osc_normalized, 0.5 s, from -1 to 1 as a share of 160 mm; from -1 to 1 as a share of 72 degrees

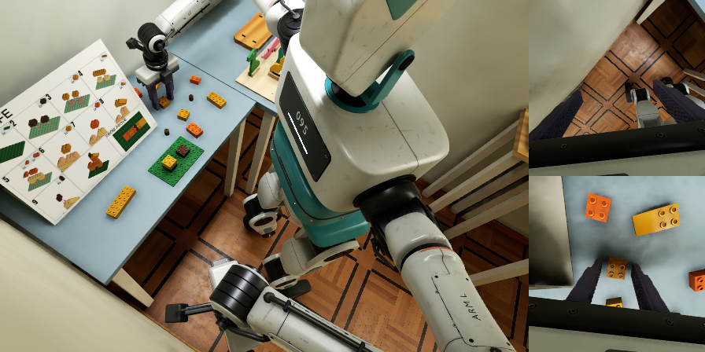R 355 -473 18, 0 0 -100, -84 -54 0, 53. L 355 261 235, 0 0 -100, 0 -100 0, 128. Base. Camera 412 307 927, -29 -40 -87, -93 33 16

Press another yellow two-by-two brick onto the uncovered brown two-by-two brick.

[0.000, 0.000, 0.002, 0.000, 0.000, 0.000, 0.68, 0.000, 0.000, 0.000, 0.000, 0.000, 0.000, -1.00, 0.000, 0.000, 0.000]
